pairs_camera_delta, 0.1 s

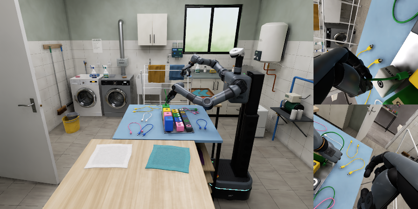R 307 -296 1956, 2 98 20, -100 0 9, 13, tips 17 26 107, 26 67 109, 6 44 75, -13 40 66. L 113 -26 1879, -61 79 7, 4 11 -99, 0, tips 17 -38 124, 24 -55 125, 6 -52 125, -13 -52 121. Base. Camera 736, 0 -94 -34

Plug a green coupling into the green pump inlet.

R: grip=+1 thumb thumb_x=+0 thumb_y=+0 thumb_z=+0 index index_x=+0 index_y=-1 index_z=+0 middle middle_x=+0 middle_y=+0 middle_z=+0 ring ring_x=+0 ring_y=+0 ring_z=+0 | L: position x=+0 y=-1 z=+0 thumb thumb_x=+0 thumb_y=-5 thumb_z=+0 index index_x=+0 index_y=+3 index_z=+0 middle middle_x=+0 middle_y=+1 middle_z=+0 ring ring_x=+0 ring_y=-1 ring_z=+0
